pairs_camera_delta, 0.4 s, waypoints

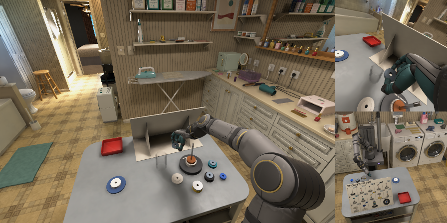R 33 166 709, -34 89 31, -47 -45 76, 17, tips 14 19 90, 14 59 91, 5 37 56. Base. Camera 1537, 0 -86 -51

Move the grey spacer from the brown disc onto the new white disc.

position x=-153 y=+58 z=-21 rotation rx=+0.0 ry=-15.7 rz=-9.1 grip=-15 thumb thumb_x=+0 thumb_y=+2 thumb_z=-1 index index_x=+0 index_y=-4 index_z=-1 middle middle_x=+0 middle_y=+0 middle_z=+0 | base forward=+0 left=+0 turn_left=+0.0
